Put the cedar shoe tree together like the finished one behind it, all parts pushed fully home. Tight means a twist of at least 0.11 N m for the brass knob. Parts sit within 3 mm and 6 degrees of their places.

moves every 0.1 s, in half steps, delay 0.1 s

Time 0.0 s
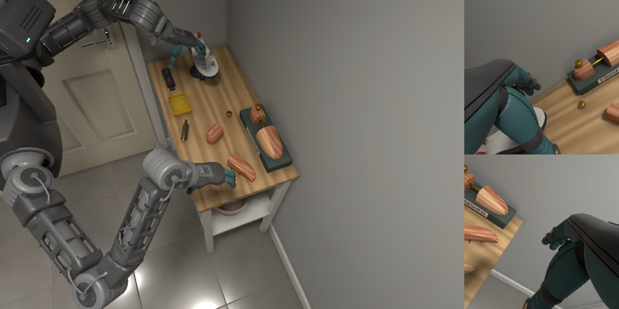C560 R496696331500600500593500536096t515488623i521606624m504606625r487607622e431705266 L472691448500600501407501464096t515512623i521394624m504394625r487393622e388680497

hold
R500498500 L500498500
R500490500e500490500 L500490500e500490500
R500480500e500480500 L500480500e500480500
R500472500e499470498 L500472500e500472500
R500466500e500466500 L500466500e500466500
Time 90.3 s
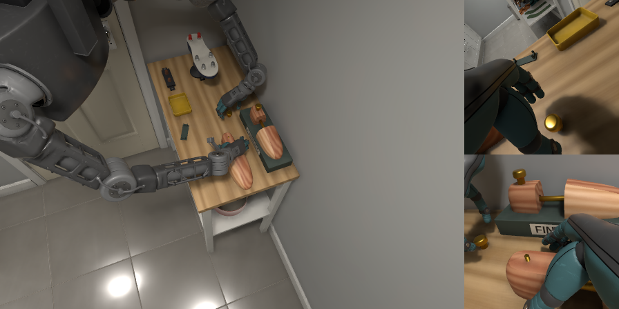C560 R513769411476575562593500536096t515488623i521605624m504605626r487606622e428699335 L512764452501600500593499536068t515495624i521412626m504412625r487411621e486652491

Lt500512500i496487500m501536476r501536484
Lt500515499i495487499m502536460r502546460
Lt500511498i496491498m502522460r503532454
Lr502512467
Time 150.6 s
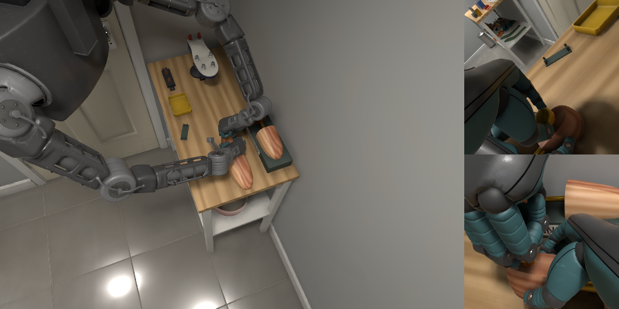C560 R512769411476575562593500536046t515512624i521572625m504574625r487574621e428699335 L511756413501600500600499503010t514471624i517436625m507456570r490458561e494651463

Lt497484497i504515496
Lt498484497i503516496
Lt500484497
Lt502484497i499516495
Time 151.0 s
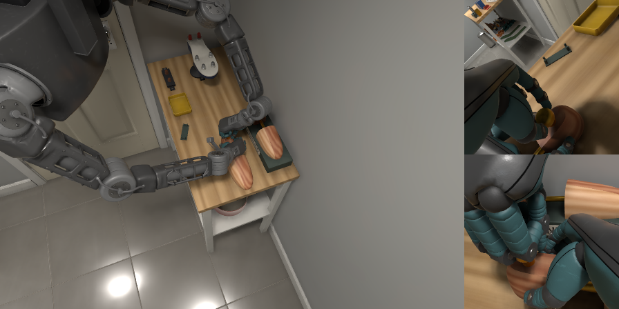C560 R512769411476575562593500536046t515512624i521572625m504574625r487574621e428699335 L511756413501600500600499503005t505468624i526439626m507456570r490458561e494651463

Lt496498500i503503499
Lt495501500i504500500
Rr501497500 Lt495503500i504498500
Lt499504500i500496500
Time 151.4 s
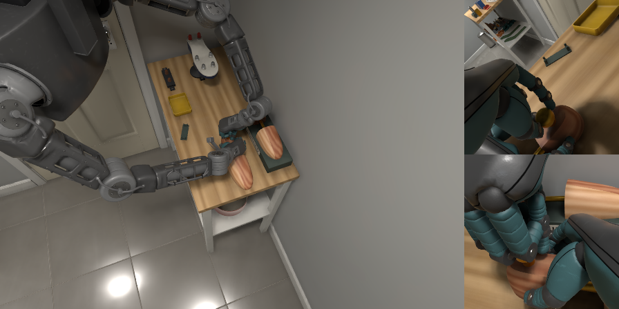C560 R512769411476575562593500536046t515512624i521572625m504574625r487574621e428699335 L511756413501600500600499503003t499467624i531441626m507456570r490458561e494651463

Lt506507500i494493500
Lt514508500i487492500
Lt516507500i485494500
Lt512501499i490499499
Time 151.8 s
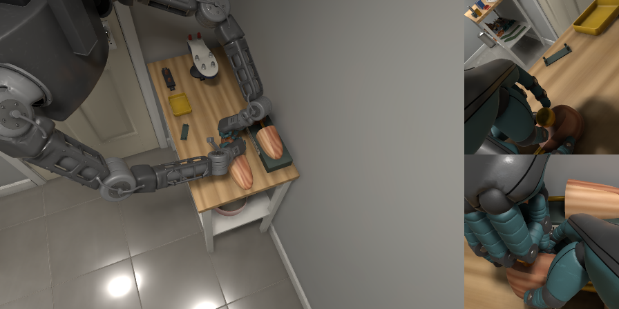C560 R512769411476575562593500536046t515512624i521572625m505574625r488574621e428699335 L511756413501600500600499503015t508474624i522432626m507456570r490458561e494651463

Lt505493499i496507499
Lt502487498i501514498
Lt501486497i502515497
Lt497488497
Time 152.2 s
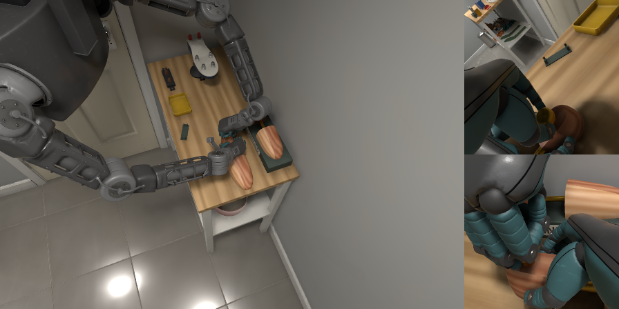C560 R512769411476575562593500536046t515512624i521572625m505574625r488574621e428699335 L511756413501600500600499503011t516471624i515435626m507456570r490458561e494651463

Lt497487497i503514496
Lt496487497i504514496
Lt496486497i504514496
Lt496485496i504515495
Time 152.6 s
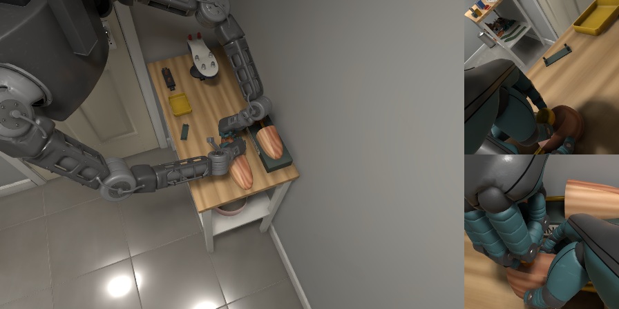C560 R512769411476575562593500536046t515512624i521572625m505574625r488574621e428699335 L511756413501600500600499503010t513471624i518436626m507456570r490458561e494651463

Lt498484497i504516495
Lt499484497
Lt501484498i500516496
Lt503485498i498515496
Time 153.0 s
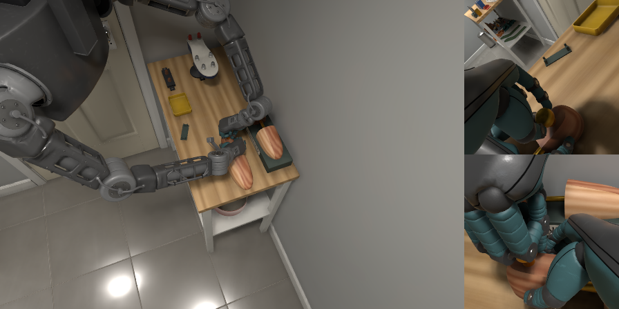C560 R512769411476575562593500536046t515512624i521572625m505574625r488574621e428699335 L511756413501600500600499503004t504467624i526439625m507456570r490458561e494651463

Lt496500500i504501500
Lt495503500i505499499
Lt496504500i503497500
Lt502507500i497494500
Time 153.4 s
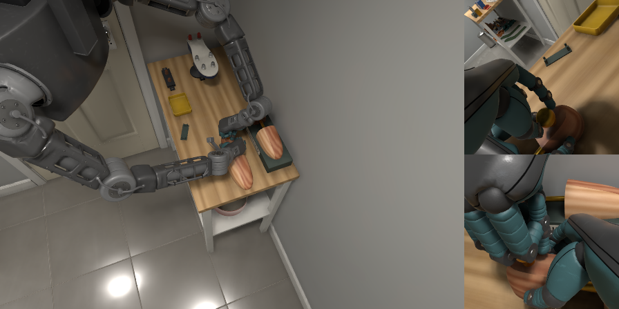C560 R512769411476575562593500536046t515512624i521572625m505574625r488574621e428699335 L511756413501600500600499503004t499467624i531440625m507456570r490458561e494651463

Lt511508500i490492500
Lt516507500i485493500
Lt514503500i488497500
Lt508497499i494504499
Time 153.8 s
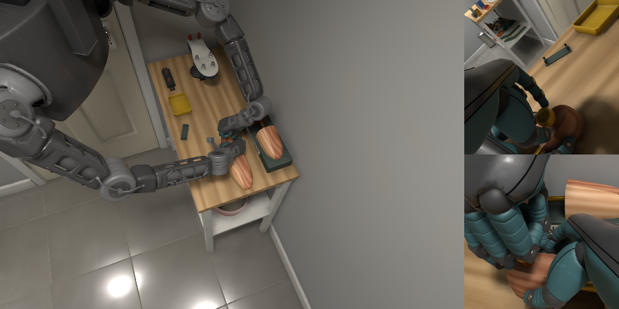C560 R512769411476575562593500536046t515512624i521572625m505574625r488574621e428699335 L511756413501600500600499503017t512475624i519431626m507456570r490458561e494651463

Lt503489498i499512498
Lt501485497i501515497
Lt497487497i502514497
hold
Rt502524497m500493499r500496499 Lt497488497i503514496
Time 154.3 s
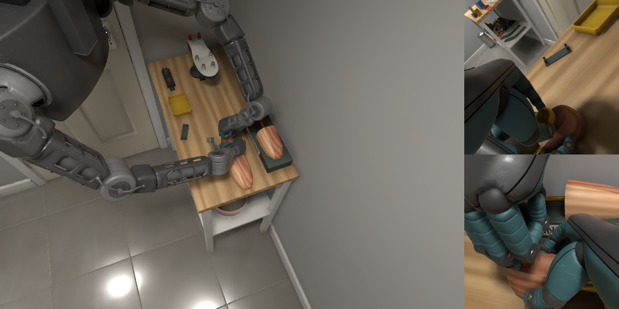C560 R512769411476575562593500536046t515512624i521572625m505574625r488574621e428699335 L511756413501600500600499503011t516471624i515436625m507456570r490458561e494651463

Lt497487497i504514496
Lt496486496
Lt496485496i504515495
Lt496485497
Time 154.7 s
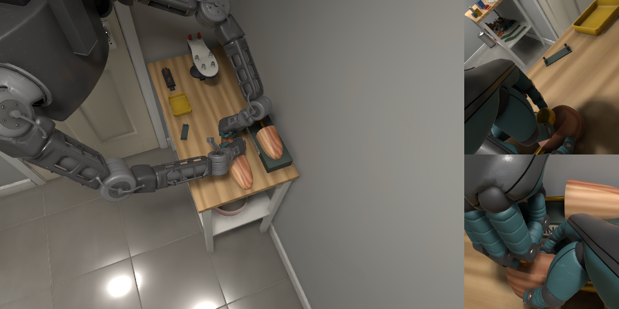C560 R512769411476575562593500536046t516512625i521572625m504574625r487574621e428699335 L511756413501600500600499503010t514471624i519436626m507456570r490458561e494651463

Lt496484497i502516495
hold
Rt500525496 Lt499488498i500512497
Lt496495498i501506498
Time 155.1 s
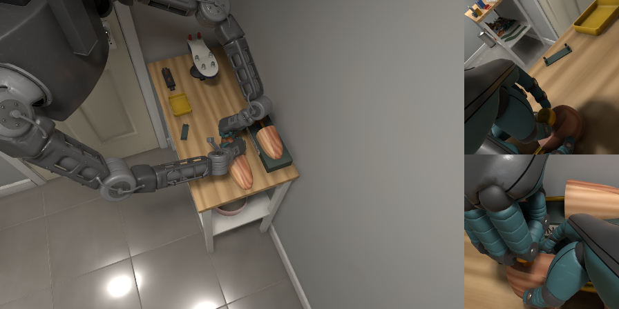C560 R513769411476575562593500536046t516512625i521572625m504574625r487574621e428699335 L511756413501600500600499503008t510469625i524437626m507456570r490458561e494651464

Lt492501499i504499499
Lt492503499i503498499
Lt499505500i499496500
Lt506506500i494495500
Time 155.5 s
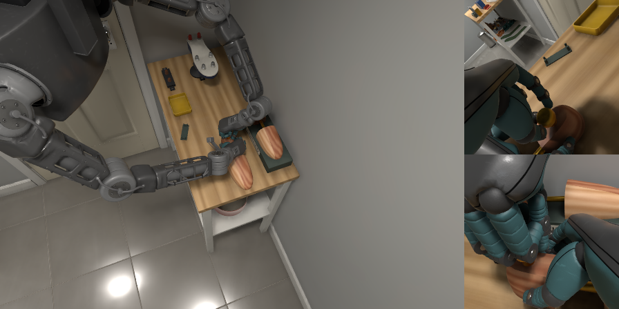C560 R512769411476575562593500536046t516512625i521572625m504574625r487574621e428699335 L511756413501600500600499503009t503470624i528437625m507456570r490458561e494651463

Lt511505500i490495500
Lt510503500i490497500
Lt499499500i500500501m500500501
Lt502500500i497499500m499501504r500501504
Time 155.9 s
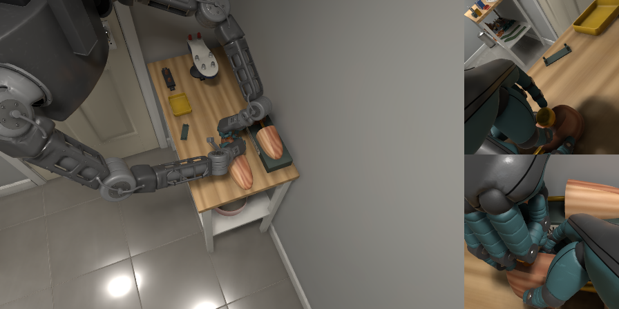C560 R512769411476575562593500536046t516512625i521572625m504574625r487574621e428699335 L511756413501600500600499503018t512476624i518431625m507456570r490458561e494651463

hold
Rt499524496 Lt504502500i497498500r500501504
L500500500500498500500i499498500
L498502501500492500500
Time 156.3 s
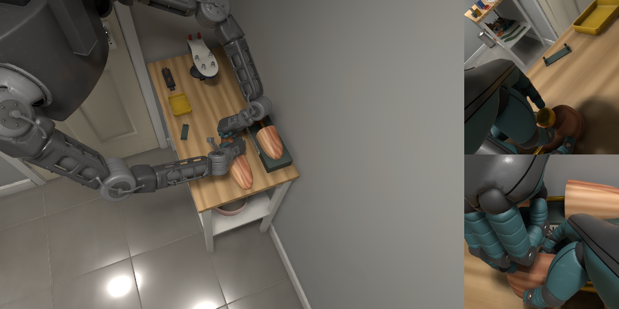C560 R512769411476575562593500536046t516512625i521572625m504574625r487574621e428699335 L511756413501600500600499503018t514476624i516430625m506457574r490459565e494651463

L496502502500486500500
L496502502500484500500
L498502501498486501500
L498502501498490501500
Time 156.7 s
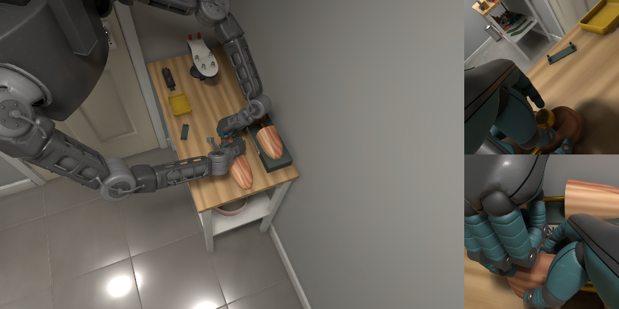C560 R512769411476575562593500536046t516512625i521572625m504574625r487574621e428699335 L510756414501600500599499511020t515477624i515428625m506457574r490459566e493652466

L500500500
hold
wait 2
Lt500495500i499505500
hold
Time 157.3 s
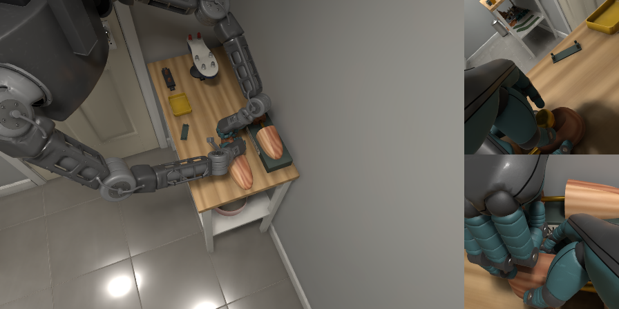C560 R512769411476575562593500536046t516512625i521572625m504574625r487574621e428699335 L510757414501600500599499516020t515477624i515428625m506457574r490459566e493652467

Lt500495500i500505500
Lt500501500i500506500
hold
Li500506500
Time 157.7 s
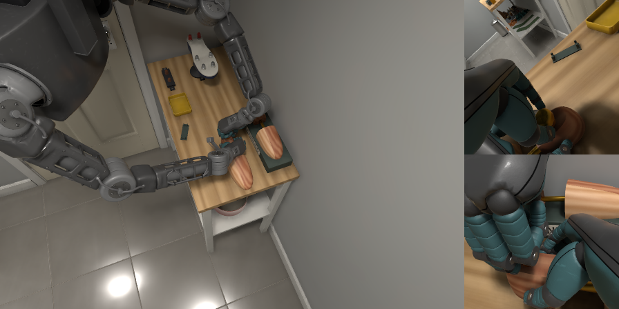C560 R512769411476575562593500536046t516512625i521572625m504574625r487574621e428699335 L510757414501600500599499516015t515475625i515434626m506457574r490459566e493652467

Lt501495499i501504499
Lt501486497i502511496m500500498r500500498
Lt502478494i503517493m500500497r500500497
Lt502477493i503519492m500500497
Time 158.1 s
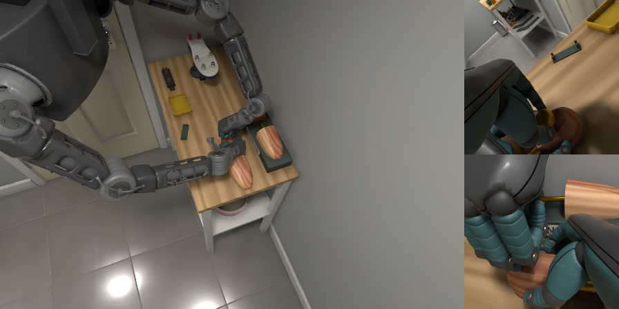C560 R512769411476575562593500536046t516512625i521572625m504574625r487574621e428699335 L510757414501600500599499516012t515475624i516438625m506457573r490459565e493652467

Li503519493m500500497r500500497
Lm500500497r500500497
Lt502482495i503516495m500500497
L500500500500506500500t501488497i502510497m500500497r500499497
L500500500500512500500t501491498i501508498m500500497
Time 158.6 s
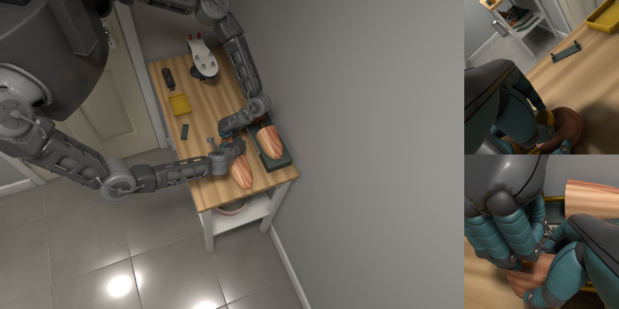C560 R512769411476575562593500536046t516512625i521572625m504574625r487574621e428699335 L510757414501600500599499516012t515474624i516438625m506456569r490459561e493652467

L500500500500516500500m500500497r500499497
L500500500500516500500m500500497
L500500500500516500500t500490498i501509497r500499498
L498500501502516499500i501510497m500499498
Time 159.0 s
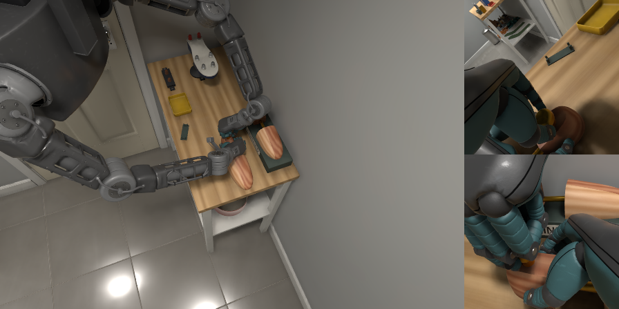C560 R512769411476575562593500536046t516512625i521572625m504574625r487574621e428699335 L510757414501600499600499505012t516474624i515437625m506456565r490458557e493652465

L498500501502516499500t499488498i502511497r500499499
L500500500500516500500t498486497i502513496
L500500500500518500500t498484495i502515495
L498500501500518500500t498482495i503517494
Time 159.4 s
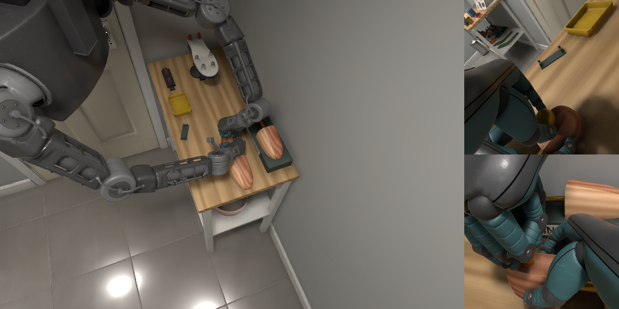C560 R512769411476575562593500536046t516512625i521572625m504574625r487574621e428699335 L510756414501600500600499493012t518473625i515437625m506455563r489457556e494652462

L500502500500516500500t497481494i503519493
L501502502500514500500t497480493i504520492
L498500501500512500500
L498500501500510500500t496480493i504521492
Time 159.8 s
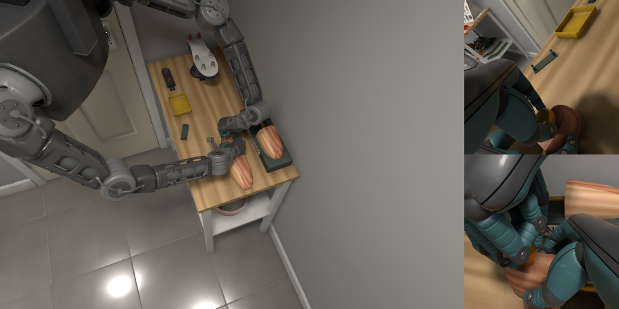C560 R512769411476575562593500536046t516512625i521572625m504574625r487574621e428699335 L510757414501600500598499481011t519473624i515438625m506455563r489457556e494652460

hold
L501500502500506500500
L501500502500506500500
Rt498524496i500488498m500493498 L500500500500506500500
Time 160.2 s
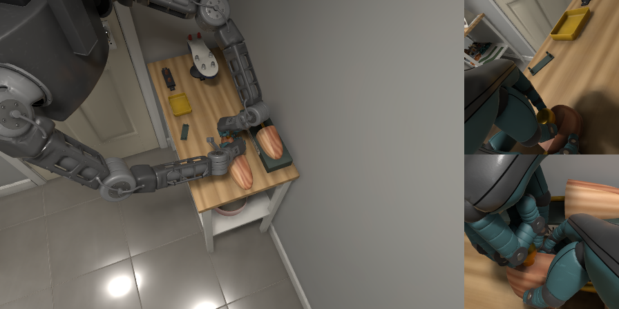C560 R512769411476575562593500536046t516512625i521572625m504574625r487574621e428699335 L510757414501600499597499476011t519473624i516438625m506455563r489457556e494651459

L500500500502506499500t495480494
L500500500502508499500
L500500500500508500500
L500500500500506500500t494479493
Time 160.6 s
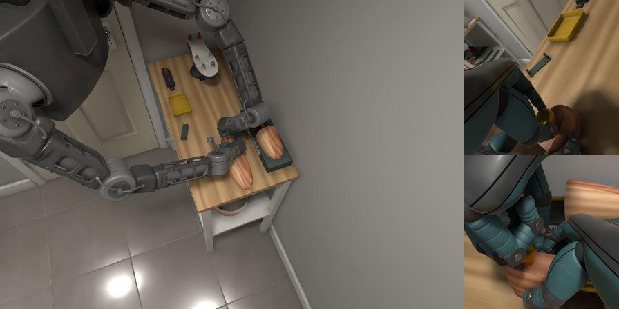C560 R512769411476575562593500536046t516512625i521572625m504574625r487574621e428699335 L510757414501600500596499472012t519473624i516438625m506455563r489457556e494651458

R500500500500500500500 L500500500500500500500
hold
hold
hold
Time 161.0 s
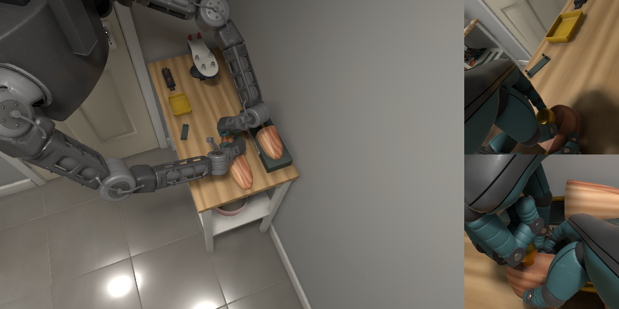C560 R512769411477575562593500536046t516512625i521572625m504574625r487574621e428699335 L510757414501600500596499472011t518473624i516438625m506455563r489457556e494651458

hold
Rt497524496r501497500 Lt496481494i503519493
Lt496491498i501509497
Lt500501500i500499500
Lt500502500i500498500
Lt500504500i501496500
Lt498509500i500489500m500501503r500501503
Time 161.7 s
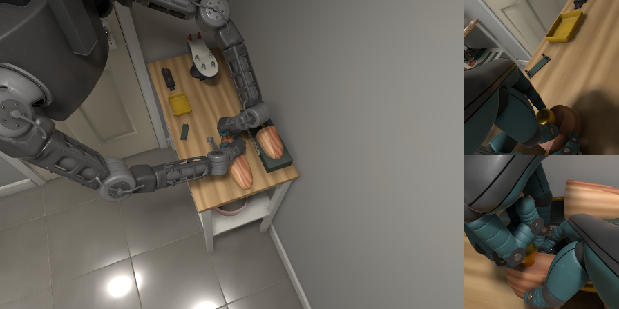C560 R512769411476575562593500536046t515512625i521572625m504574625r488574622e428699335 L510756414501600500596499471014t519475624i516436625m506455563r489457556e494651458

Lt497509500m500501507r500501505
Lt497504500i499493500m500502507r500501505
Lt498500500m500500506r500501505
L500494500m500500505r500501505
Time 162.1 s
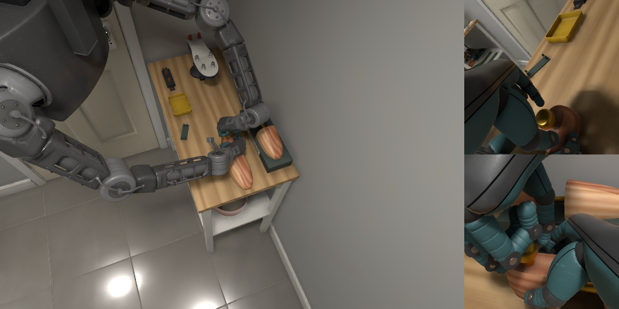C560 R513769411476575562593500536046t515512625i521572625m504574625r488574622e428699335 L510757414501600500596499471027t516483624i516425625m506457569r490458560e494651458

L500486500r500501504
L498474505
Rt500524496i499488497r500496499 L496462513
L491452527
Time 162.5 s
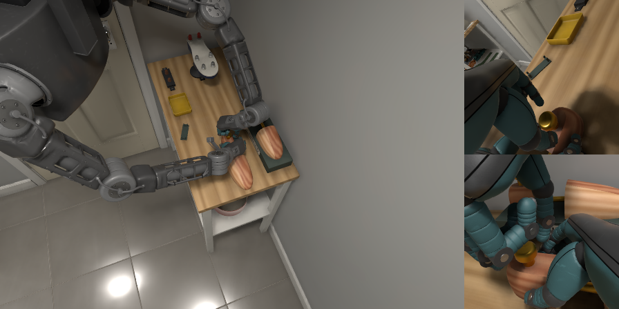C560 R513769411476575562593500536046t515512625i521572625m504574625r488574622e428699335 L510753414501600500596499471026t515482624i515425625m506457574r490459566e495649460

L484444539
L482446545
L482452545
L484462539
